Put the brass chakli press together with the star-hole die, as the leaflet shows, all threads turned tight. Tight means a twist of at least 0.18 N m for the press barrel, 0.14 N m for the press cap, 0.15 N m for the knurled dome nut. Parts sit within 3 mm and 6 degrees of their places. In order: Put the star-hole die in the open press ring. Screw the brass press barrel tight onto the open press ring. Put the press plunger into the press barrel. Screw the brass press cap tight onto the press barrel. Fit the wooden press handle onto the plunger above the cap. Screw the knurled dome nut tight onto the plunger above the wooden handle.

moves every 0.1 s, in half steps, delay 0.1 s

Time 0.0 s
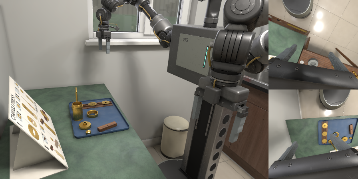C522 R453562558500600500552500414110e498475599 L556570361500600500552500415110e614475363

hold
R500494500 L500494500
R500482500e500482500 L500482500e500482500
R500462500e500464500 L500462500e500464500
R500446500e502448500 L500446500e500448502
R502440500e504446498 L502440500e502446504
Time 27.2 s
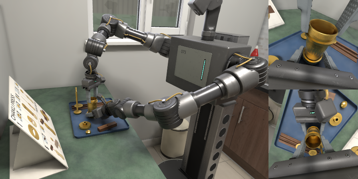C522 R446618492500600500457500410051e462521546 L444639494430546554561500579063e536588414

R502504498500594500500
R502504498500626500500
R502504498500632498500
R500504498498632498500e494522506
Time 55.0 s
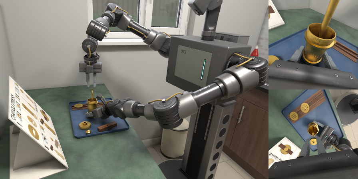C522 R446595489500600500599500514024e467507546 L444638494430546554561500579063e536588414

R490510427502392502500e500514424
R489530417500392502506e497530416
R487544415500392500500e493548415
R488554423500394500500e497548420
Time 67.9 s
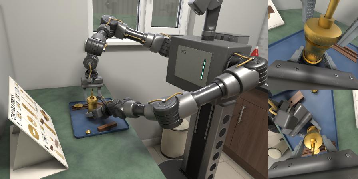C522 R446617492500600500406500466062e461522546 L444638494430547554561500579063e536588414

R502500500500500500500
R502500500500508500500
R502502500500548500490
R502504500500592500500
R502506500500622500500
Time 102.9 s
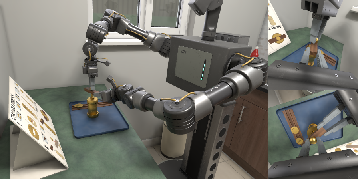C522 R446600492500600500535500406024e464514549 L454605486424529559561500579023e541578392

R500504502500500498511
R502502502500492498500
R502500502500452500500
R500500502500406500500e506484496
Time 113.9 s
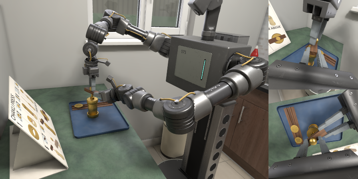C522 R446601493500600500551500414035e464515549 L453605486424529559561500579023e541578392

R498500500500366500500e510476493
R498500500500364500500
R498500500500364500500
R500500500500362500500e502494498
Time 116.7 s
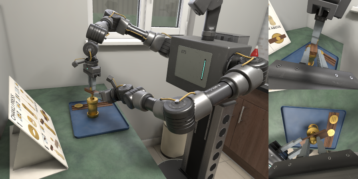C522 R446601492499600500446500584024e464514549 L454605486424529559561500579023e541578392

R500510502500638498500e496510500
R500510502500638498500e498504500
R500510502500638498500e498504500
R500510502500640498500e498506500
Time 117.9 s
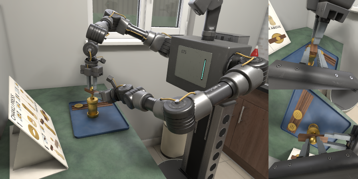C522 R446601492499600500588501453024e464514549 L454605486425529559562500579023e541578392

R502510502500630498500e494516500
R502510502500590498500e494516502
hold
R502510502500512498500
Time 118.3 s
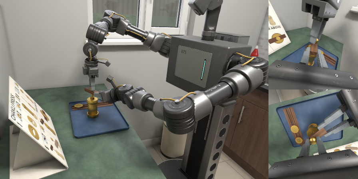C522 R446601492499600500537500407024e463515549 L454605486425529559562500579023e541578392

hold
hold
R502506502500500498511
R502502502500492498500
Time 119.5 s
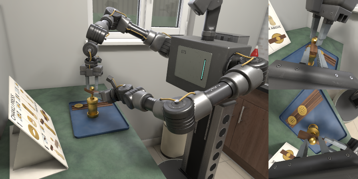C522 R446601493500600500600500504035e465511548 L453605486425529559561500579023e541578392

R500500500500364500500
R498502500500364500500
R498500500500364502500e500502502
R500500502500364502500
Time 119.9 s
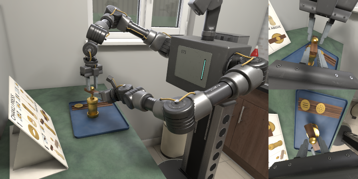C522 R446601492500600500561500579035e466509547 L453605486424529559561500579023e541578392

R500500502500364500500e498506506
R500500500500364500500
R500500500500364500500
R500500500500364500500e498504502
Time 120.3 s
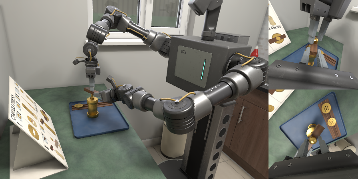C522 R446601492500600500479500598035e466510547 L453605486424529559561500579023e541578392

R500500502500362500500
R500502500500362500500e496508504
R500500500500364500500
R500500500500372500483
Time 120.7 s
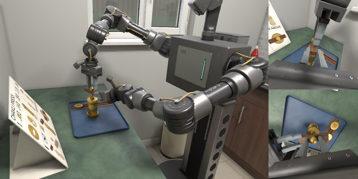C522 R446601493500600500417500555035e466510548 L453605486424529559561500579023e541578392

R500500500500412500500
hold
hold
hold
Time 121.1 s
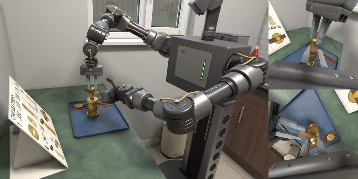C522 R446601493500600500400500498025e466509547 L454605486425529559562500579023e541578392

hold
R500500500500508500500
R500502500500548500490
R500504500498596500500
R500506500498628500500
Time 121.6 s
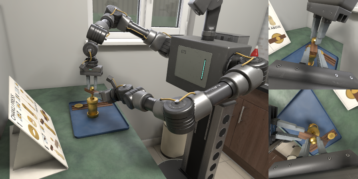C522 R446601493500600500401500515024e466509547 L454605486425529559562500579023e541578392

R500508500498636500500
R500508500500636498500
R500508500500638498500e492522504
R500508500500638498500e498506500
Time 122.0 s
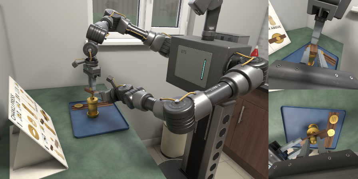C522 R446601492500600500446500584024e464514549 L454605486424529559561500579023e541578392

R500508500500638498500e500500498
R500508502500638498500e496508500
R500508502500638498500e498504500
R500508502500638498500e498504500
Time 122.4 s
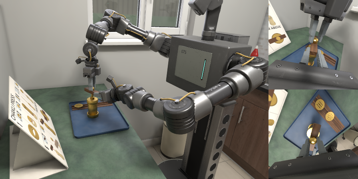C522 R446601492500600500531500595024e464514549 L454605486424529559561500579023e541578392

R500508502500638500500e498506500
R500508502500640500500e500502498
R500508502500638498500e498506498
R500508502500638498500e498506500
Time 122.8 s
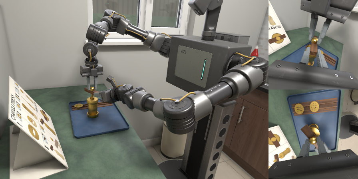C522 R446601492499600500593501537024e464515549 L454605486425529559562500579023e541578392

R500508502500638498500e498502498
R500508502500638498500e498504500
R502508502500636498500e496510502
R502508502500638498500e498506500
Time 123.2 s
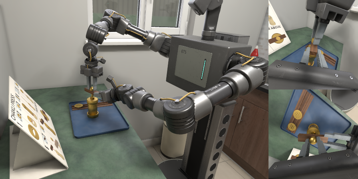C522 R446601492499600500588501453024e464514549 L454605486425529559562500579023e541578392

R502508502500630498500e500502500
R502508502500588498500e500502500
R502508502500544498500e498506502
Re498504502
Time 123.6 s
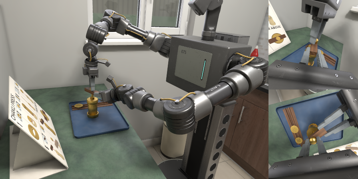C522 R446601492499600500537500407024e464515549 L454605486425529559562500579023e541578392

hold
hold
R502504502500500498511
R502502502500492498500
R502500502500450498500
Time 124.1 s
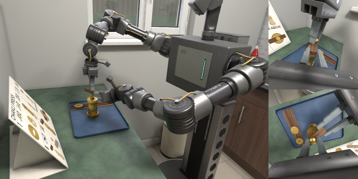C522 R446601492499600500534500406024e464515549 L454605486425529559562500579023e541578392

R500498500500404500500
R500498500500372500500e508478492
R500500500500362500500
R500500500500362500500
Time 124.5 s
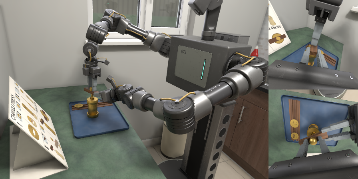C522 R446601492500600500575500434035e464513549 L453605486424529559561500579023e541578392

R500500500500362502500
R500500500500360502500
R500500500500360502500
R500500500500362500500e498506500
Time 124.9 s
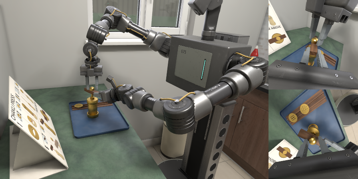C522 R446601493500600500599500516035e466510548 L453605486424529559561500579023e541578392

R500500500500364500500
R498502502500362500500e498506502
R498500500500360500500e500500500
R500500500500362500500
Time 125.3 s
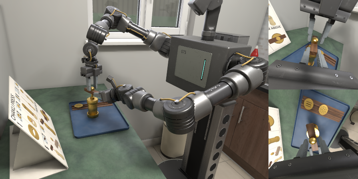C522 R446601492500600500550500587035e466510548 L453605486424529559561500579023e541578392

R500500500500362500500e498504502
R500500500500362502500
R500500500500362502500
R500500500500362502500e500502500
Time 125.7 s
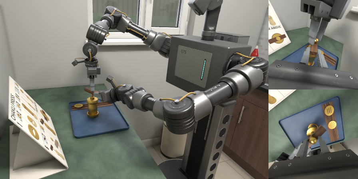C522 R446601492500600500474500597035e466510548 L453605486424529559561500579023e541578392

R500500500500368500482
R500502502500412500500
R498502502500458500500
hold
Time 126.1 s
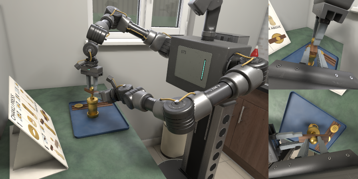C522 R446601493500600500408500539025e466510548 L454605486424529559561500579023e541578392

R500500498500506500500
R500502498500550500500
R502504500500596500490
R500506500500630500500
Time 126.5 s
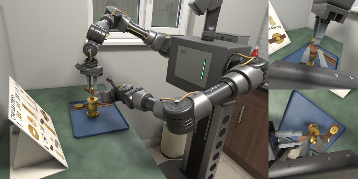C522 R446601493500600500410500543025e466510548 L454605486424529559561500579023e541578392

R500508500498640498500e490522505
R500508500498640498500
R500508500500640498500
R500508500500640498500e498508500
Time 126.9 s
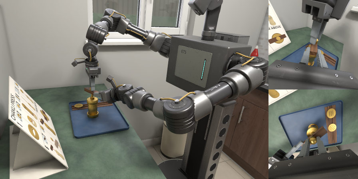C522 R446601492500600500472500596024e464514549 L454605486425529559561500579023e541578392

R500508502500640498500e500502500
R500508502500640500500e498506500
R500508502500642498500e498504500
R498508502500642498500e498504498
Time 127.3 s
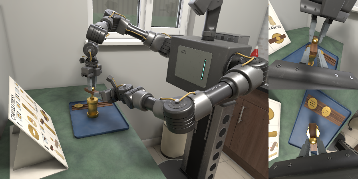C522 R447601492499600500556501583024e464515549 L454605486425529559562500579023e541578392

R500508502500640498500e500498498
R500508502500640498500e500502498
R500506502500640498500e498506500
R500504504500642498500e500502500
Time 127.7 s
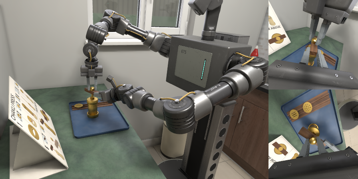C522 R446602492500600500600500509024e464515549 L454604486425529559562500579023e541577392

R500504504500644498500e500500500
R502500502500642498500
R500498500500632500500
R500498500500590500500
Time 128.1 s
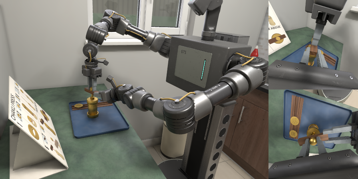C522 R446602493500600500569500427025e464515549 L454604486425529559562500579023e541578392

R500498500498544498500
R500498500500512500500
hold
hold
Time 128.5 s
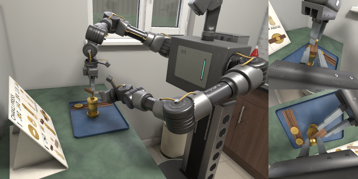C522 R446602492500600500535500406025e463517549 L453604486425529559562500579023e541578392

hold
hold
hold
R500496500
hold
hold
R500496500500500500513 L500502502500500500517
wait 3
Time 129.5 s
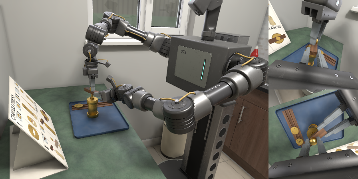C522 R446602492500600500535500406026e463517549 L453605486425529559562500579028e541578392

hold
hold
R500486500e504488500 L511498491
R500462500e516460499 L529494476
R500428500e526436499 L553488457
